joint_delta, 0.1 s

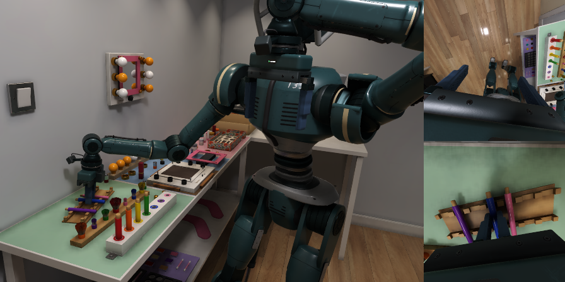R joints 24 29 12 70 19 -96 29, 471 -499 24, 7 -5 -100, -75 -66 -2, 14. L joints 133 43 -102 107 -55 98 -117, 379 173 438, 0 0 -100, 0 -100 0, 110. Torso joints 457. Base. Camera 894 518 556, -68 -68 -27, -71 70 5

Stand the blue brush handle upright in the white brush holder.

R500500500500500500500487 B500500500
